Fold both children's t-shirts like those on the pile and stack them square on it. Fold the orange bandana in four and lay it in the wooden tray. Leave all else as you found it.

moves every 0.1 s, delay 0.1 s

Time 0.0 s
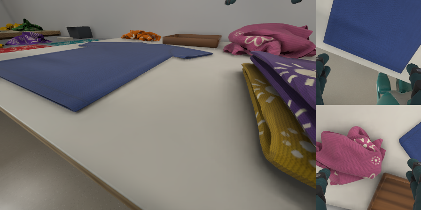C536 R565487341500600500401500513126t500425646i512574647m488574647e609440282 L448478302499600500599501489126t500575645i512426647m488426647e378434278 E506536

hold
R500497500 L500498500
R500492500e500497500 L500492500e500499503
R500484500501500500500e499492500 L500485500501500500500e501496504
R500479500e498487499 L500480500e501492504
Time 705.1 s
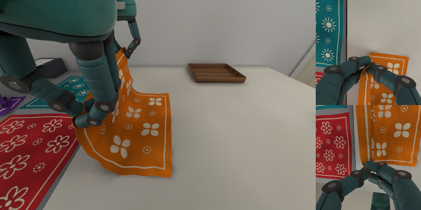C538 R477524276477596518597523503000t500496644i512502645m488505645e557444288 L478523341497599515600503500000t500505644i512496645m488495646e426439286 E500538

R507507498500498503500 L511507499501498504500
R508507498500498503500 L512508498502498505500
R510508498500498504500e515505500 L513508498502498505500
R511509498500498504500 L514509499501498505500
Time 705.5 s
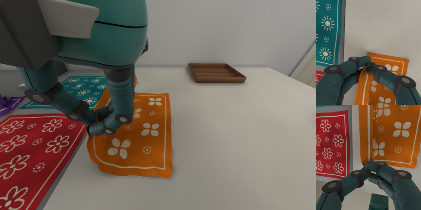C538 R481527275471594517596528506000t500496644i512502645m488505645e564447289 L484527340489598517599511504000t500505644i512496645m488495646e435440288 E500538

R513510498500499504500 L516510499501498505500
R514511498499499504500 L517511498502499505500
R516511497498499505500 L519510498502500505500
R517510497499499505500 L520510498501500505500
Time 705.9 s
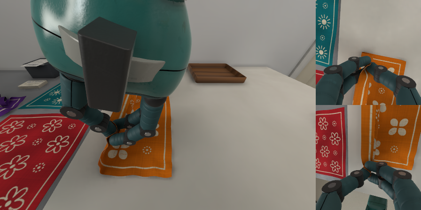C538 R486531275466593516594534507000t500496644i512502645m488505645e571451288 L490531339482597519598517506000t500505644i512496645m488495646e443443289 E500538

R517511497499500504500 L519511498501500506500i500507497
R516512497498500504500 L518512498502500505500
R515513498498499505500 L517512499502499505500
R514513498499499504500e522511494 L515512499502499505500
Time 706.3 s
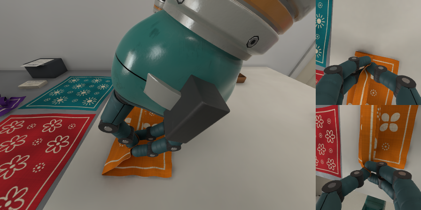C538 R494536273459590514591540507000t500496644i512502645m488505645e583457286 L498536338474594520597525507000t500505644i512496645m488495646e455448289 E500538

R512513498499500503500e517509494 L514513499502500504500
R510513498499500503500 L512513499502500504500
R510513498499499503500 L510512500501500504500
R509513498498499503500 L509513499501500504500
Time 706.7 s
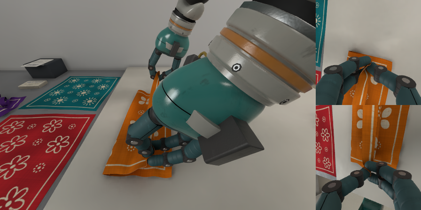C538 R499543273454588513589545507000t500496644i512502645m488505645e592463283 L504542337467592522595532508000t500505644i512496645m488495646e466454287 E500538

R508511499 L508511500501500503500
R507511499499500502500 L507511500501500503500
R506510499 L506510501501500503500
R505509499499500502500 L506509500501500502500
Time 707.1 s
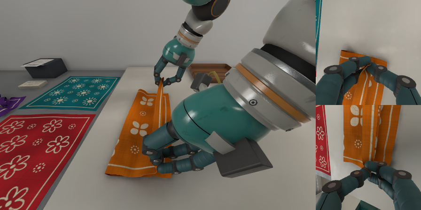C538 R502548272451587511587548507000t500496644i512502645m488505645e597467280 L507547337463590523593536508000t500505644i512496645m488495646e473461285 E500538

R503506499 L503505500501500501500
hold
R499500500
hold
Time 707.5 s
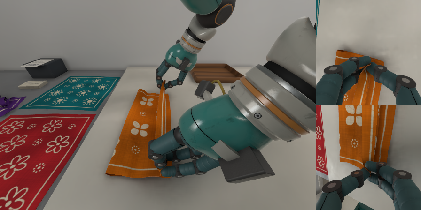C538 R503550272450586511587550507000t500496644i512502645m488505645e600470279 L508549336461589524592538509000t500505644i512496645m488495646e476465284 E500538

R499499500
R497495500500499499500 L498495501500500499500
R495490500500500498500 L495490501500500498500
R493488500501500498500 L493487502499500497500
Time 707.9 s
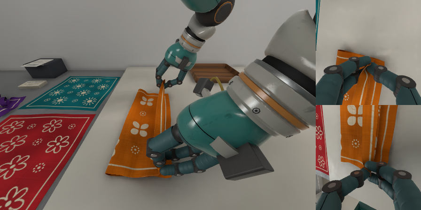C538 R503548272451586511587549507000t500496644i512502645m488505645e599469279 L507548337462589524592537509000t500505644i512496645m488495646e475464284 E500538

R492487500501500498500e487487508 L492488501499500496500
R492487500500500497500 L492487501499500496500e485480505
R491486500501500497500 L491485501499500496500
R489485500501501497500 L489483501499500496500
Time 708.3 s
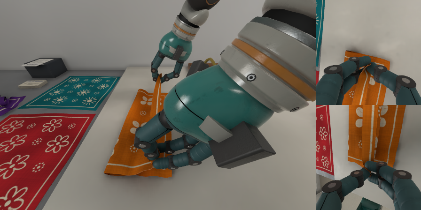C538 R499541273454588512589545508000t500496644i512502645m488505645e593462283 L504541337467592523595532508000t500505644i512496645m488495646e467454287 E500538

R488486500501501497500 L487485501498500496500
R486485501501500496500 L485485502498500495500
R485484501501500495500 L484484501499500494500
R482484501501501495500 L482483501499501494500
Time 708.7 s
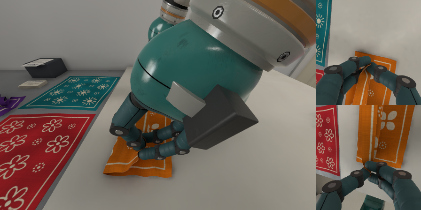C538 R493535273459590514591540508000t500496644i512502645m488505645e584456286 L498535337474594521597525507000t500505644i512496645m488495646e457447288 E500538

R480484501501501494500 L481483501498501493500
R479484501501501494500e465479504 L479484501498500493500
R479486501502501494500 L478486501498500493500
R479490500502500494500 L478490501498501493500
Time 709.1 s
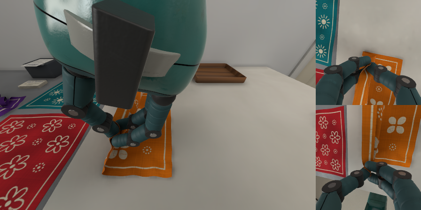C538 R486529274467593516594533507000t500496644i512502645m488505645e573450288 L491529338482597519598517506000t500505644i512496645m488495646e447442288 E500538

R479495500501500494500 L478494501499501493500
R480497501500501496500 L479497501499500495500
R481499502500500497500 L481499502498500496500
R483501501500500498500 L483501501498500496500
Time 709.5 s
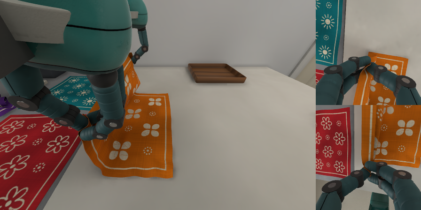C538 R476527274475595517597524507000t500496644i512502645m488505645e557446288 L481527339492598517600507505000t500505644i512496645m488495646e431439287 E500538

R484501501500500498500 L484501501499500496500
R485501501500500498500 L485502501499500496500
R486502501500500498500 L485502501499500497500
R487503501500500498500 L487503501499500497500
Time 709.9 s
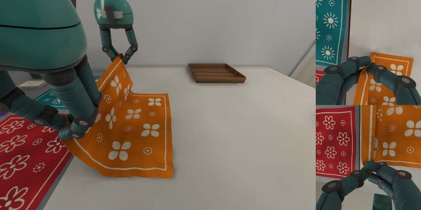C538 R470527275478596517597522506000t500496644i512502645m488505645e550447288 L475527339497599515600502505000t500505644i512496645m488495646e424440286 E500538

R489503500 L488503501499500498500
R493502500500501499500 L492503500
R498501500e495497499 L498501500
L500500500500500500500
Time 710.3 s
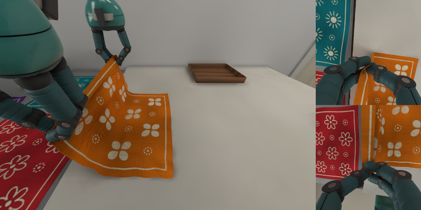C538 R466528275480596517598519506000t500496644i512502645m488505645e544447287 L471528340499599514600500504000t500505644i512496645m488495646e419441285 E500538

hold
hold
hold
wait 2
R502504499 L501504500
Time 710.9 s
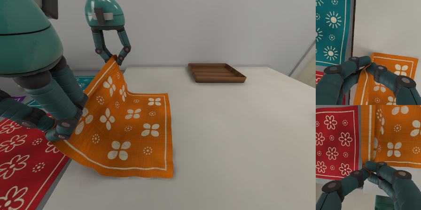C538 R466528275480596517598520506000t500496644i512502645m488505645e544447287 L471528340500599514600500504000t500505644i512496645m488495646e419441285 E500538

R504508498 L502508499500500501500
R505508498 L503508498500500502500
R506506498 L505506498500500503500
R509504499500500501500 L507503499501500503500
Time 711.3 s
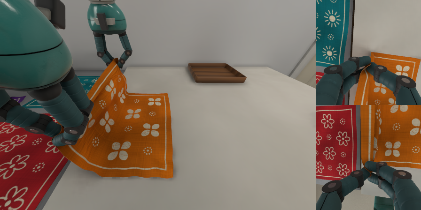C538 R468531274480596517598519506000t500496644i512502645m488505645e545448288 L472531339498599514600502504000t500505644i512496645m488495646e422442286 E500538

R511501499500499502500 L509501500501500504500
R514500499500499503500 L513499500501500504500
R516500499500500504500 L517499499502500505500
R518500499500500504500 L520500499502499506500
